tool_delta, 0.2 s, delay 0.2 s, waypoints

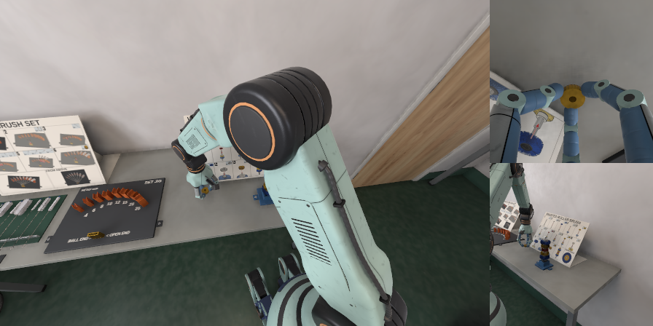R -165 591 351, 0 100 0, -95 0 -32, 25, tips 0 -19 146, 19 11 146, -18 9 146. Base. Camera 634, 0 77 64, 100 0 0

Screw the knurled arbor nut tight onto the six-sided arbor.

R506481420496486479485t500509496i487493494m512494494 B499500500
